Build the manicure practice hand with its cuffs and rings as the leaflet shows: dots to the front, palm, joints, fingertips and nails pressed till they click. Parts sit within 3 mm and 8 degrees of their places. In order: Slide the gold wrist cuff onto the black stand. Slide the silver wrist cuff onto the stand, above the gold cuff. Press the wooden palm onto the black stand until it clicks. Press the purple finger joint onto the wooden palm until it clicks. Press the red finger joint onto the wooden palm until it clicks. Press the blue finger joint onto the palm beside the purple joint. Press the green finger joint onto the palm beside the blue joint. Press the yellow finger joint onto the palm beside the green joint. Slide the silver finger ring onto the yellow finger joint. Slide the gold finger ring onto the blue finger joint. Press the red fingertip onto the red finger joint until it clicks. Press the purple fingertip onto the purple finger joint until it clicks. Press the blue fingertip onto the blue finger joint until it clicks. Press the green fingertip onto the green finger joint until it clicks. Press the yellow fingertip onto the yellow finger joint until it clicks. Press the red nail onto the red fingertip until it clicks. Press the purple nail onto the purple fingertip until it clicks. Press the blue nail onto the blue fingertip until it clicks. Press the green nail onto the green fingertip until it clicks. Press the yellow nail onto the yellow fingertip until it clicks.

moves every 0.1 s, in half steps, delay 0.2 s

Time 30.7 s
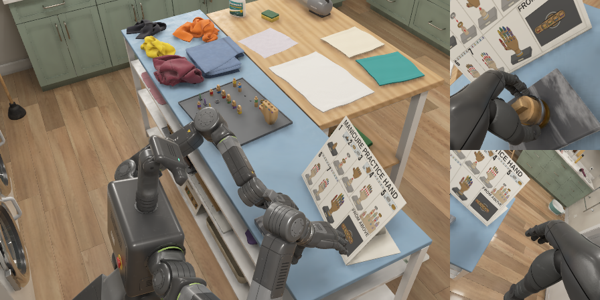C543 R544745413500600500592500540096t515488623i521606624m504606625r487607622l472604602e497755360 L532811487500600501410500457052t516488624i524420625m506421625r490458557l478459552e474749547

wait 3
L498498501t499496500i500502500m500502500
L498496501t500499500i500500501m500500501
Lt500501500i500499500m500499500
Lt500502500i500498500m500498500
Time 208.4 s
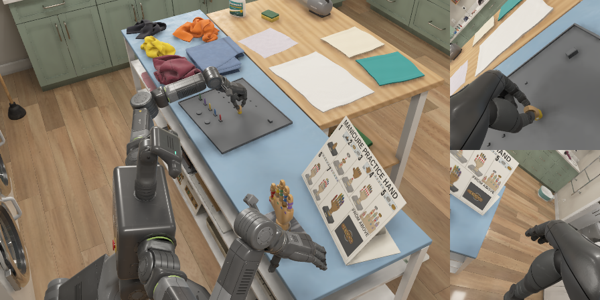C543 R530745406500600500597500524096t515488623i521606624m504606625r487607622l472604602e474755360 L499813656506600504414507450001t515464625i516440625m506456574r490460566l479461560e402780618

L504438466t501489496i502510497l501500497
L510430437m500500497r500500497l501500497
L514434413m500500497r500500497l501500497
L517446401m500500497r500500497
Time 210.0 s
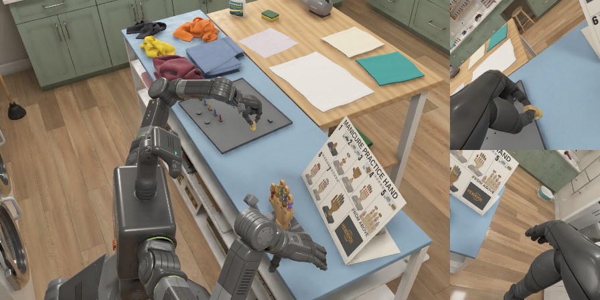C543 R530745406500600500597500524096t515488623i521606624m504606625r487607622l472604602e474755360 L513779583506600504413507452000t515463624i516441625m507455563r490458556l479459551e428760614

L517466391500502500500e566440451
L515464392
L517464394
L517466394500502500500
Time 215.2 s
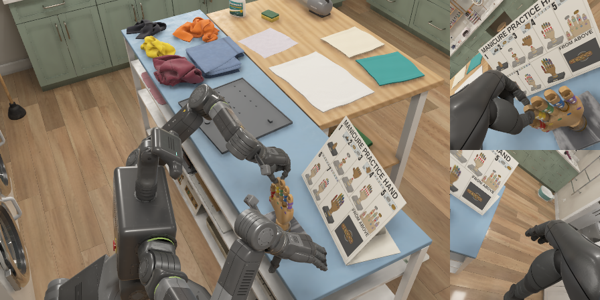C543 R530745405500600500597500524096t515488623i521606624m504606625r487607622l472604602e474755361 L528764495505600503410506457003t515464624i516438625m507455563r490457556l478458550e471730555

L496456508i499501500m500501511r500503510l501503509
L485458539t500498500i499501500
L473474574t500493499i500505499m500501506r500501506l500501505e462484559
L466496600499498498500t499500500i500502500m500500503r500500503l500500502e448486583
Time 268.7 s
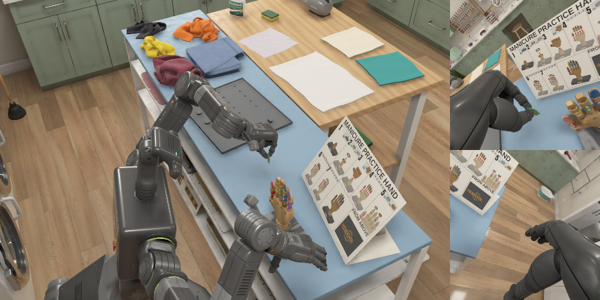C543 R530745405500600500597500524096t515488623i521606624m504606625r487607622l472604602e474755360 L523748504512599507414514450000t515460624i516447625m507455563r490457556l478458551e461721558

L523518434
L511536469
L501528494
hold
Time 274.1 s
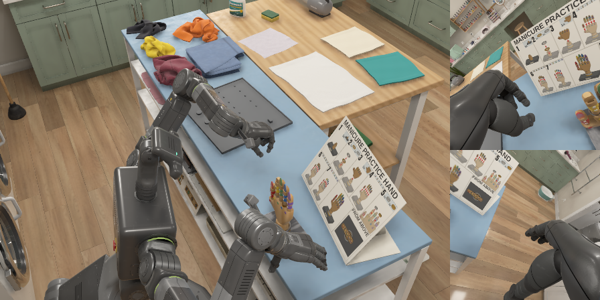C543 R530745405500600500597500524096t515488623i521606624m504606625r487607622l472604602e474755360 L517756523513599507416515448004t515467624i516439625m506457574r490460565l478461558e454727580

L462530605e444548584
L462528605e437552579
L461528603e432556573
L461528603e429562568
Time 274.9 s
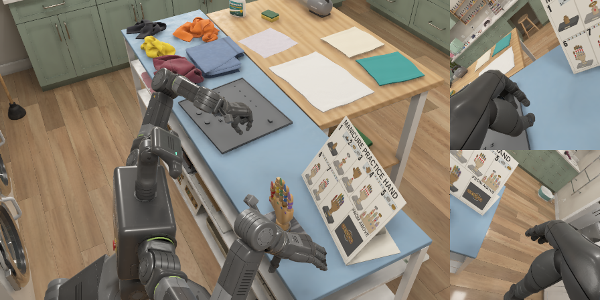C543 R530745406500600500597500524096t515488623i521606624m504606625r487607622l472604602e474755360 L500769566511599506415513449004t515467624i516439625m506457574r490460566l478461559e425751611

L459528605500498500500
L459528605498498501500
L463528602
L463528602501500502500
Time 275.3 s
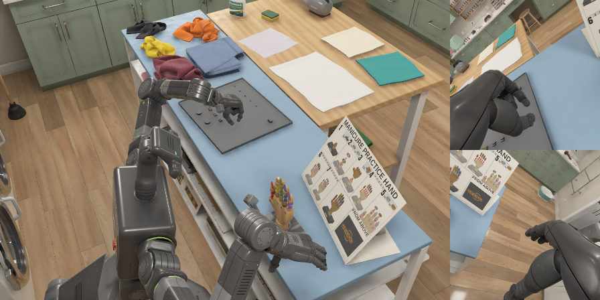C543 R530745406500600500597500524096t515488623i521606624m504606625r487607622l472604602e474755360 L494775586511599506415512448004t515467624i516439625m506457574r490460566l478461559e412763617

L463528602501500502500
L461530603
L461530603
L461528603e456542489
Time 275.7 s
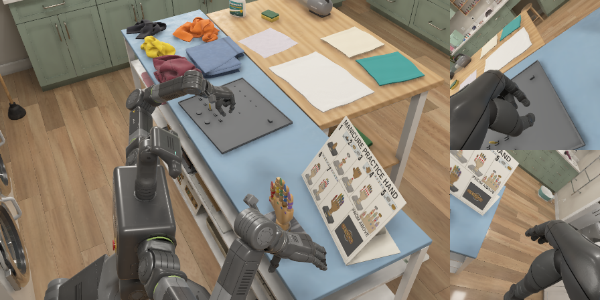C543 R530745406500600500597500524096t515488623i521606624m504606625r487607622l472604602e474755360 L485782610510599505415511448004t515467624i516439625m506457574r490460566l478461559e395780617

L463528602501498502500e467540487
L463530602500498503500
L463528602
L463532602
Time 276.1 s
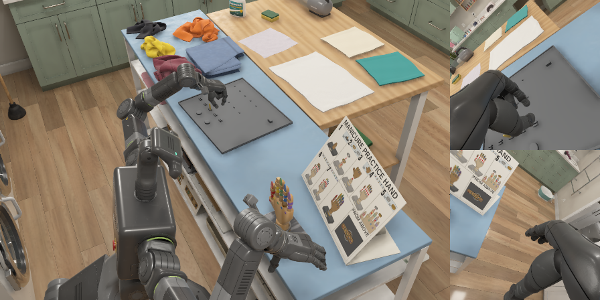C543 R530745406500600500597500524096t515488623i521606624m504606625r487607622l472604602e474756361 L477789632509599505416510447004t515467624i516439625m506457574r490460566l478461559e387788615

L463536599
L465546595500500500500e490518493
L470552582
L480556559
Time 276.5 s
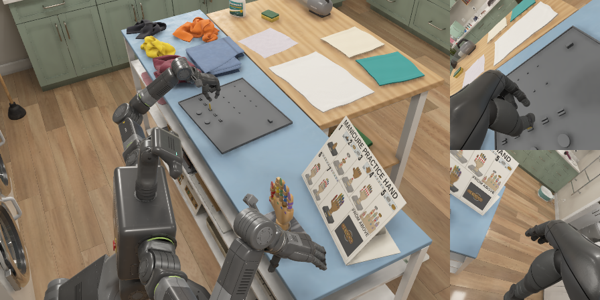C543 R530744406500600500597500524096t515488623i521606624m504606625r487607622l472604602e474756361 L469796654508600504415509447004t515467624i516439625m506457574r490460566l478461559e383791613

L489554531
L496530511
L498508501
hold
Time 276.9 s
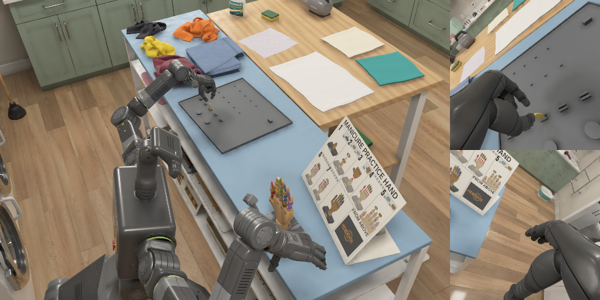C543 R530745406500600500597500524096t515488623i521606624m504606625r487607622l472604602e474755360 L465808665508600504415509447004t515467624i516439625m506457574r490460566l478461559e380793612

hold
L500498497
L500500497
L500514497501502502500
L500526497501504502500t501498500i500502500
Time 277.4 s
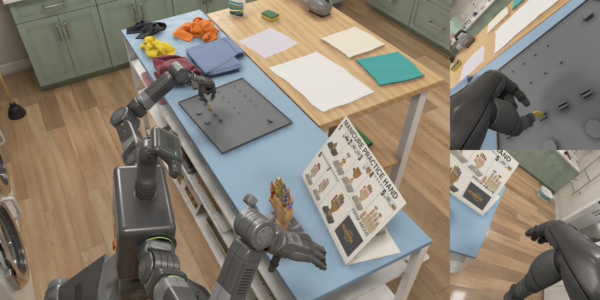C543 R530745406500600500597500524096t515488623i521606624m504606625r487607622l472604602e474755360 L465809665508600504415509447004t515467624i516439625m506457574r490460566l478461559e380794612

L500524497t500496500i500504500
L500512497i500505500
Lt500496500i500505500
L500498500t500496500i500505500
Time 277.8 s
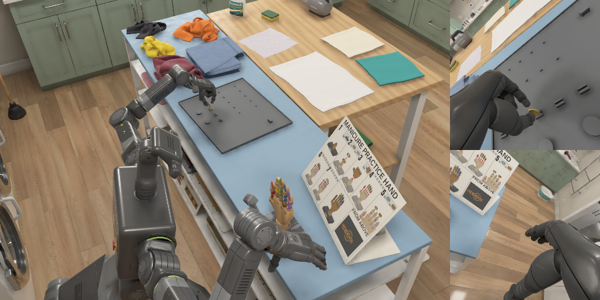C543 R530745406500600500597500524096t515488623i521606624m504606625r487607622l472604602e474755360 L465813664507600505414509449000t515465624i516442626m506457574r490460566l478461559e379794612

Lt500496500i500505500
Lt500496500
L499498498t501498499
L499496498t501494498i501508497m500500499r500500499l501500499
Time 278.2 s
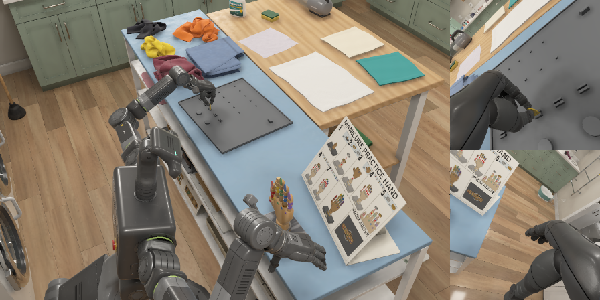C543 R530745406500600500597500524096t515488623i521606624m504606625r487607622l472604602e474755360 L465813664508600505414509449000t515461624i516446626m506457574r490460566l478461559e379794612

L500480497t501490496i502512495m501500497r500500497l501499497
L503458490t501489496
L511438469t501488496i502511496m500500497r500500497l501500497
L520430444m500500497r500500497l500500498
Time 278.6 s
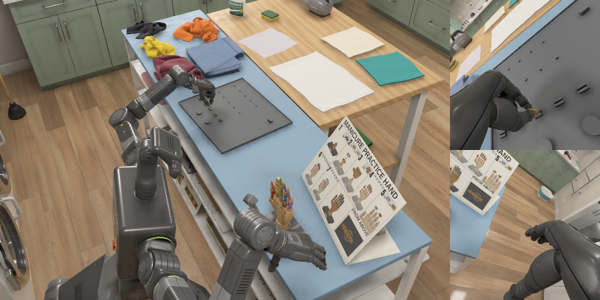C543 R530745406500600500597500524096t515488623i521606624m504606625r487607622l472604602e474755360 L465811664508600505415509449000t515461624i517448625m506457572r490460564l479460557e380793612

L527436421m500500497l500500498e515492506
L530446408500500500500m500500497r500500497l500500498e515496506
L534456400
L535462398m500500497r500499497l500499498
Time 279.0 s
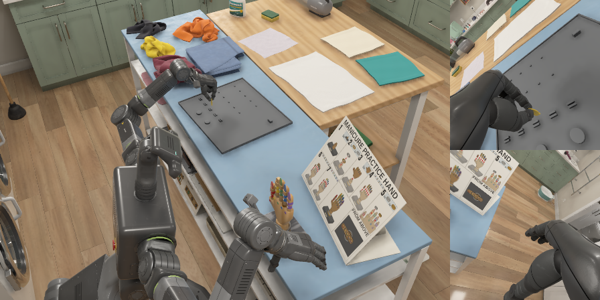C543 R530744406500600500597500524096t515488623i521606624m504606625r487607622l472604602e474755360 L469799654508600505415509449000t515460624i517448626m506457569r490460561l479460555e382792613

L536464396499502498500
L535464398
L535466395m500499498r499499499l500499499
L535466398500500500500
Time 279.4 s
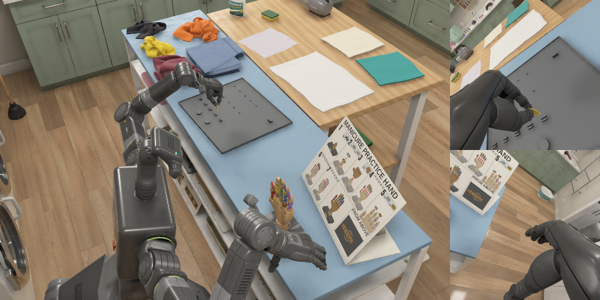C543 R530745406500600500597500524096t515488623i521606624m504606625r487607622l472604602e474755361 L477790630509599505414510449000t515460624i517448626m506457565r491459557l479459552e387787615

L535466398
L535466398m500499499r500499499l500499499
L536466396500500497500e562442502
L534466400e562434498
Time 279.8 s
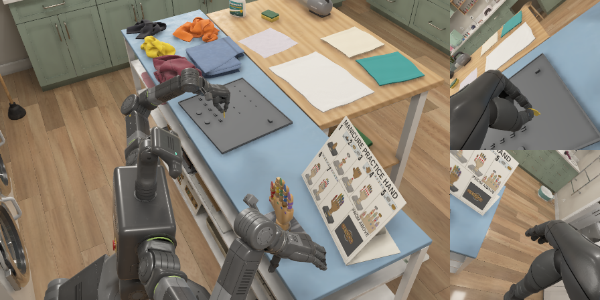C543 R530745406500600500597500524096t515488623i521606624m504606625r487607622l472604602e474755361 L485783608509599505414511449000t515460624i517448626m506456563r490458557l478458552e398777618

L533464399
L533466399
L535466398
L535466398
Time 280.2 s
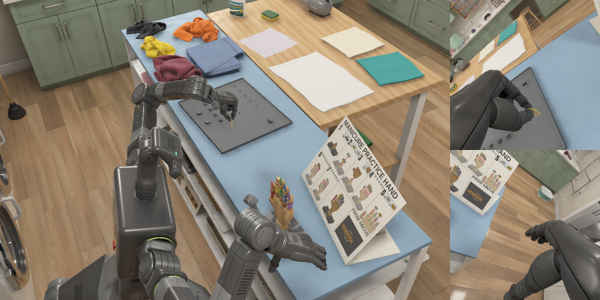C543 R530745406500600500597500524096t515488623i521606624m504606625r487607622l472604602e474755361 L492776587510599506415512449000t515460624i517448626m506455563r490458556l478458551e413763616

L535464398e578424460
L533464399500502497500e573424451
L533464399e573430444
L532466397e574436435
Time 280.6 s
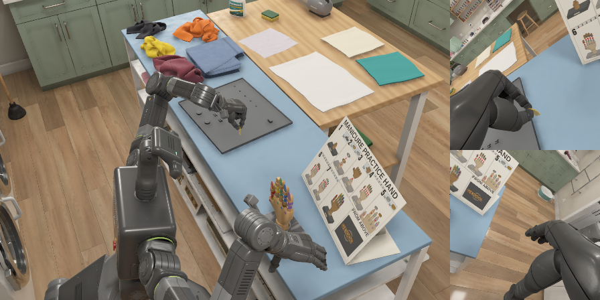C543 R530745406500600500597500524096t515488623i521606624m504606625r487607622l472604602e474755360 L500769565510599506415512449000t515460624i517448626m506455563r490458556l478458551e430747608

L531468400e569440429
L533464399500500497500e564442423
L531464400e559448416
L531466400e556454412
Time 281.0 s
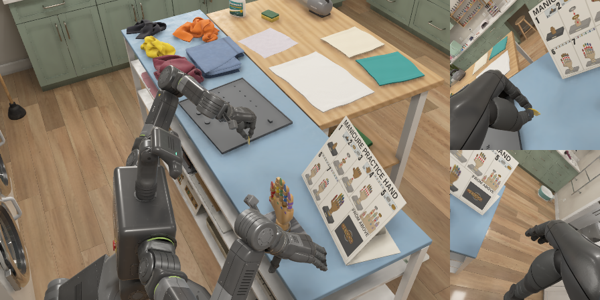C543 R530745405500600500597500524096t515488623i521606624m504606625r487607622l472604602e474755360 L508762544511599507415513450000t515460624i517448626m506455563r490458556l478458551e445734593

L533466402
L533464399
L533468399500500497500
L533470402e534476400
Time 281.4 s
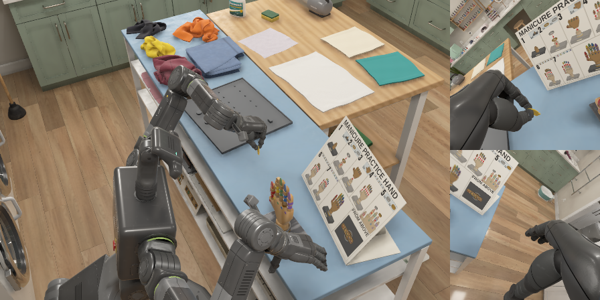C543 R530745405500600500597500524096t515488623i521606624m504606625r487607622l472604602e474755360 L515755522512599507415514450000t515460624i517448626m506455563r490458556l478458551e456725574

L533480402e530482398
L529492407e528492402
L520516437
L510534470
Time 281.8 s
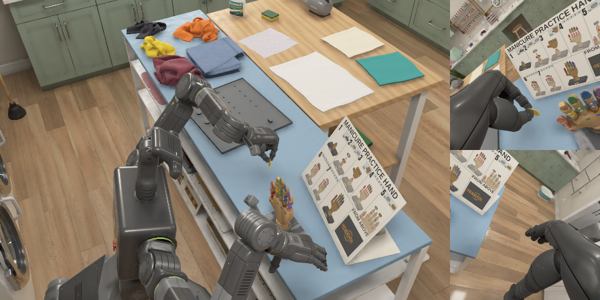C543 R530745405500600500597500524096t515488623i521606624m504606625r487607622l472604602e474755360 L523750500512599508415514450000t515460624i517448626m506455563r490458556l478458551e463721553

L501526494
L497508502t503489496r500499500
hold
hold
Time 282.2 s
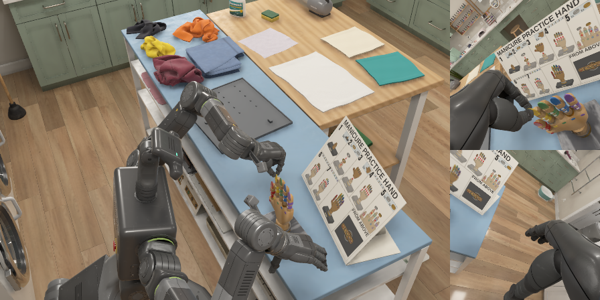C543 R530745406500600500597500524096t515488623i521606624m504606625r487607622l472604602e474755361 L525755494513599507415515450000t515460624i517448626m506455563r490458556l478458551e465723550

hold
hold
L502500506500502497500
L505502509
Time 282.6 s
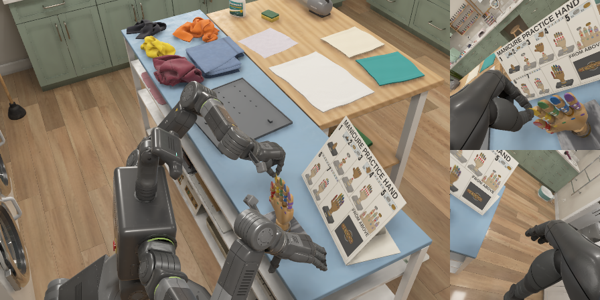C543 R530745405500600500597500524096t515488623i521606624m504606625r487607622l472604602e474755361 L525755494513599507415515450000t516460624i517448626m506455563r490457556l478458551e465723550

L503504508
L500502503
L497502500
L496504501
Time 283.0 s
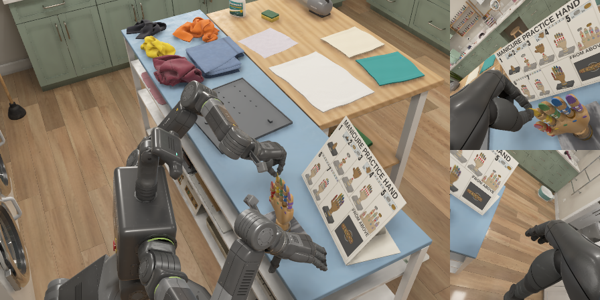C543 R530745406500600500597500524096t515488623i521606624m504606625r487607622l472604602e474755361 L527756495514599507415516450000t516460624i517448626m506455563r490457556l478458551e466723551

L497508502
L497508502
L498508501
L498508501t502490497
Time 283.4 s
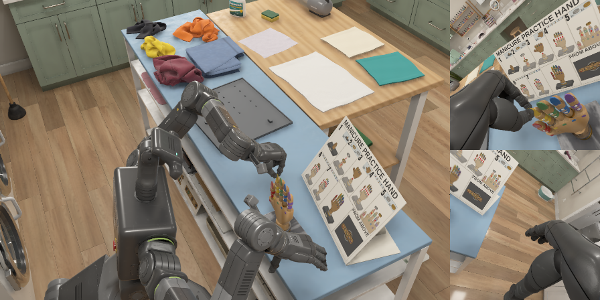C543 R530745405500600500597500524096t515488623i521606624m504606625r487607622l472604602e474755361 L526757495514599507415516450000t516460624i517448626m506455563r490457556l478458551e466724551

hold
hold
hold
L498494501
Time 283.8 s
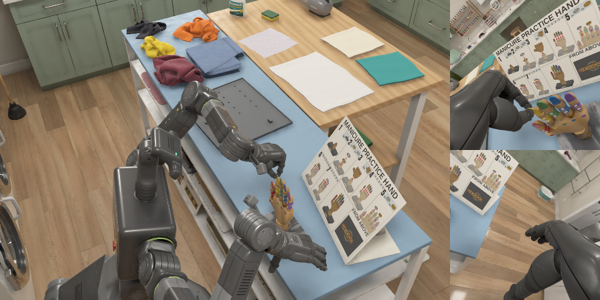C543 R530745405500600500597500524096t515488623i521606624m504606625r487607622l472604602e474755361 L526758495514599507415516450000t515459624i517447626m506455563r490457556l478458551e466724552

L498484501
L498486501
hold
hold
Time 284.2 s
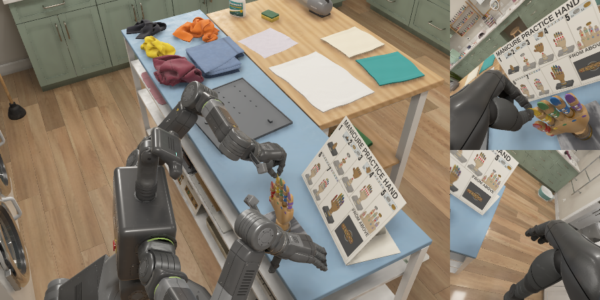C543 R530745405500600500597500524096t515488623i521606624m504606625r487607622l472604602e474755361 L527756495514599507415516450000t515460624i517448626m506455563r490457556l478458551e466724551

hold
L496498501504498495500
L494498499505498491500
L494502499
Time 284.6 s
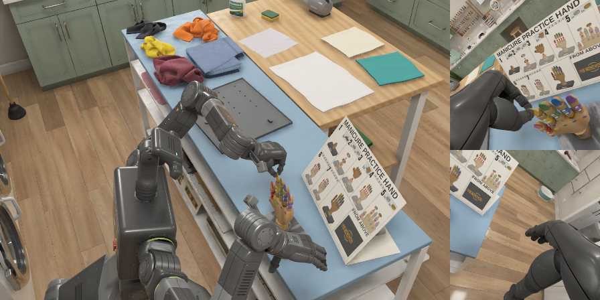C543 R530745405500600500597500524096t515488623i521606624m504606625r487607622l472604602e474755361 L526756495514599508415516450000t515460624i517448626m506455563r490457556l478458551e466723551

L496506501502500496500
L500508503
L500508503500500500500
L498508501
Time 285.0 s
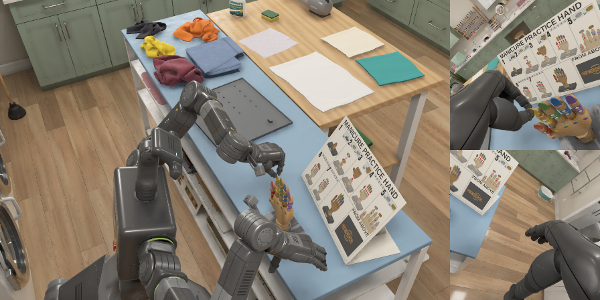C543 R530745405500600500597500524096t515488623i521606624m504606625r487607622l472604602e474755361 L526757495519598511416521450000t515460624i517448626m506455563r490457556l478458551e466723551

hold
L498506501
hold
hold
